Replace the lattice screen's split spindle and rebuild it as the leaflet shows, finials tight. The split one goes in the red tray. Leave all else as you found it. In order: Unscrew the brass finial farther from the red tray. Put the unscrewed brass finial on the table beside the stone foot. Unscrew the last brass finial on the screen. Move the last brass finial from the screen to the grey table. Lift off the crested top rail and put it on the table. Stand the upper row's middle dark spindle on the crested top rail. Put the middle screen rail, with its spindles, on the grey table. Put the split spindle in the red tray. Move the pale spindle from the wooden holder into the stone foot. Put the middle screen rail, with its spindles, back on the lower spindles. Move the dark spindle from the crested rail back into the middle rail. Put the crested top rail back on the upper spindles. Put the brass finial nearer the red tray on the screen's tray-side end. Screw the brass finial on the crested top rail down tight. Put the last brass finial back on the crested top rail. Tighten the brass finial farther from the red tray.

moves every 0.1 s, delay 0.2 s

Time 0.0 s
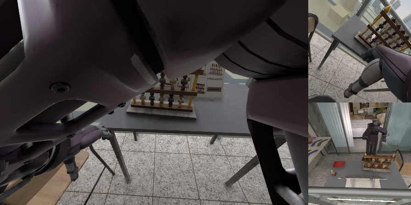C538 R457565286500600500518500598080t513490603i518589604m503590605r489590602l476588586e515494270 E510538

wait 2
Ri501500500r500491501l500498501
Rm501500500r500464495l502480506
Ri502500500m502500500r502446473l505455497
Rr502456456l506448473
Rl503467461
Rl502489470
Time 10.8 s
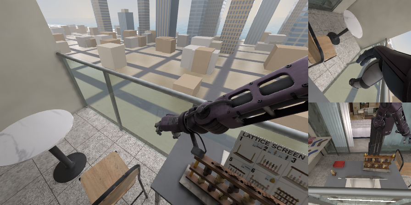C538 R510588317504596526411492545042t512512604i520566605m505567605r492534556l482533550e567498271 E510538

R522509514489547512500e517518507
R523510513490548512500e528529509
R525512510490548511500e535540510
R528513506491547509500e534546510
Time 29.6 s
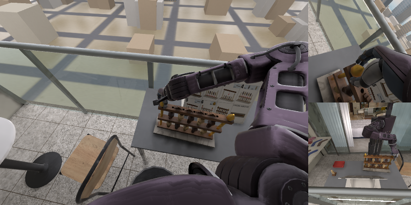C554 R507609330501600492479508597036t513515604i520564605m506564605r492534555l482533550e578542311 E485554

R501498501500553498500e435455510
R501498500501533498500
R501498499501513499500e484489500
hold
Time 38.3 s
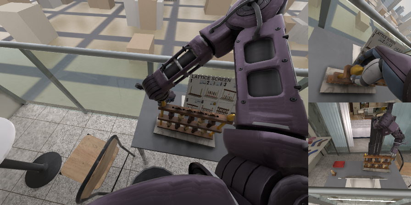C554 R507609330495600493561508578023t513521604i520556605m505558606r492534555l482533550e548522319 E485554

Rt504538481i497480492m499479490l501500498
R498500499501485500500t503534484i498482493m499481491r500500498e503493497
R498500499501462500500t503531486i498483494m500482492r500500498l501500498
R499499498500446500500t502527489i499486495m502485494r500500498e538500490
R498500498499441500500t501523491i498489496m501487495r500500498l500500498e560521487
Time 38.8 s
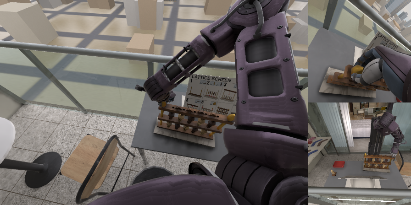C554 R507609330496600493555508583018t514524604i519554605m502555605r492534553l483533548e548521319 E485554

R498500498500443500500t501519493i498491497m499488495r500500498l500500498e568537483
R498500498500443501500t501516495i498493498m500490496r500500498e566542477
R499500498500445500500t501510498i499496499m500493498r500500498l500501498e549529477
R499500498500447500500t500508498i499497499m500494498r500501498
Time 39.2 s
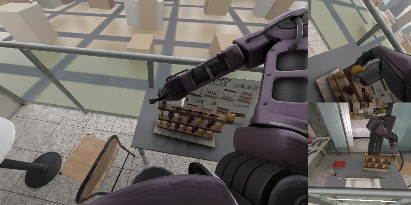C554 R507609329503600492469508595019t513523604i520554605m505556605r492534550l482533546e569528313 E485554

R499500498500451501500
R499500498500458501500t499510498i499496499m500493498l500501499
R499500499500464501500t500514496i499493498m500491497r500501499e497492500
R499500500500467500500t501522492i499490497m500488495e503513501
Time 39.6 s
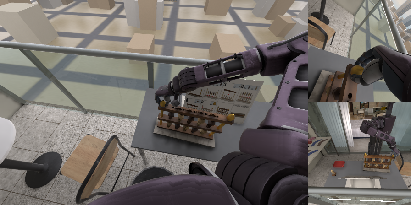C554 R507609329507600496413508548020t513522604i520554605m505556605r492535548l482534544e582532307 E485554

R499500500500463500500t501525491i498489497m500487495l500501499e507530502
R500499499500457500500t501524491i498491497m500489495e505539504
R500499499500452500500t500522493m500489496
R500500500500447500500t499519494i499492497m500490496r499501499
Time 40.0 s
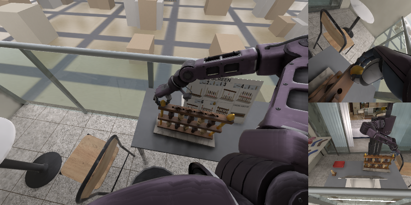C554 R507609330508600501400508498019t514522604i520553605m505555605r492536548l482535543e582535308 E485554

R499500499500442500500t498515496i499493498m500491497e472509520
R499500499500440500500t498514496m500492497e464500522
R499500500500439500500t498513497i499495499e456485522
R498499500500440499500t498512497m500494498e452475519
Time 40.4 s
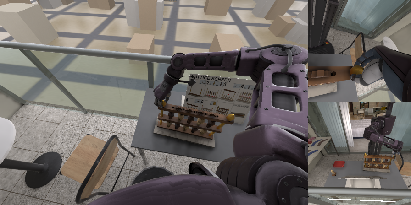C554 R507609329504600506430508429020t514522604i520554605m505555605r491536547l482535543e576544313 E485554

R498499500501441499500t497512497e449471515
R498500500501441499500e448467509
R498499500501440499500t496511497i499495499e447466504
R498499500501440498500e454470499
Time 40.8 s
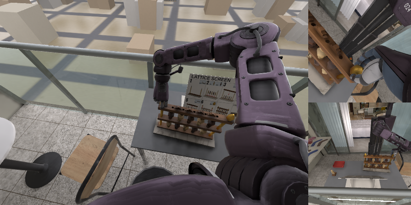C554 R507609329498600508497508400020t515522605i520554605m505555605r491536547l482535543e557536321 E485554

R498499500500445498500t496512496i499494498e465479497
R498497500500466499500i499493498
R498495499t497512497m500492497
R499495499501497500500t498516495i498491497m500488495e497494498
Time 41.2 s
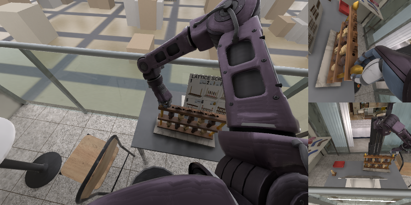C554 R508608330493600504576508436020t514523604i520555605m505556606r491536547l482535543e539524321 E485554

R498496498501499499500t500519494i498489497m500486495e497495499
R498498498i498490497
Rt501518494m500487495
Rt501513496i499494498m500491496
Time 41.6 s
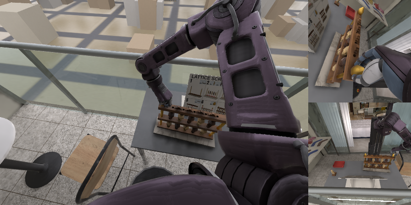C554 R507608330493600504579508440019t511523604i520554605m505557606r491536547l482535543e537522320 E485554

R498501499t500504499i500498499m500497499
R498503499500501500500t500499500i500501500m500501500
R499503499500503500500t500497500i500503500m499503500
R499501499501508500500t500494500i499506500m499506499
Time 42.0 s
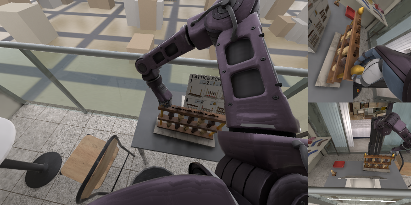C554 R507608330493600504579508440020t511523604i521554605m506557606r491536547l482535543e537522320 E485554

R499500498501524499500t500492500i499508500m499507499r500500501l500499501e507503500
R499499498500540499500t501495500i499508500m500504499r500498505l501498505
R500500498500547500500i500504500r500499504l500499503
R500500498500548501500i500501500r500498505l501499505e532513500
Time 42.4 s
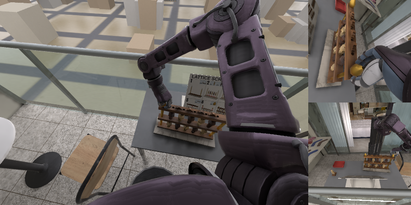C554 R508608330495600506562508422034t512516604i520562605m505564606r491536547l481535543e539523321 E485554

R499500498500549500500i500499500m500499500r500500503e539517498
R499499498500544500500l501499503e537517496
R499499498500527500500i500499500r500500502
Rl500500501
